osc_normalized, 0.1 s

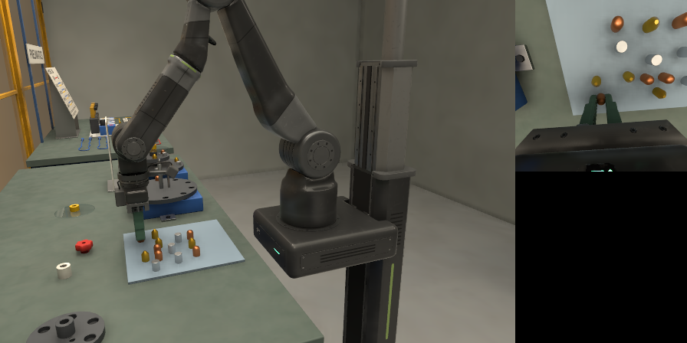R 475 -55 28, 0 0 -100, 0 100 0, 15. Base. Camera 503 847 417, -33 -90 -27, -94 34 -2

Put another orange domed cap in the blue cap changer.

[0.001, 0.000, 0.025, 0.000, 0.000, 0.000, 0.85, 0.000, 0.000, 0.000]
